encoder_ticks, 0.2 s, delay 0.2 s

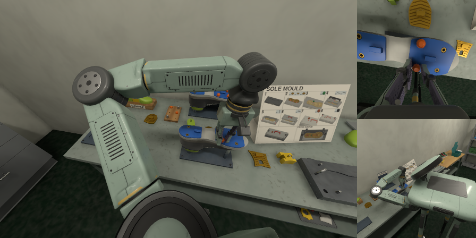R joints -26 112 65 127 57 96 86, 457 -231 990, 0 1 -100, -23 -97 -1, 21. Torso joints 618. Base. Head -12 45. Camera 236 -17 1350, 69 -15 -71, -21 -98 0
1751,3319,2785,3493,2700,3137,3023,21,618,0,0,2048,1912,2559

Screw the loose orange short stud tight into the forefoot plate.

1789,3249,2756,3494,2735,3206,3306,0,618,0,0,2048,1911,2559
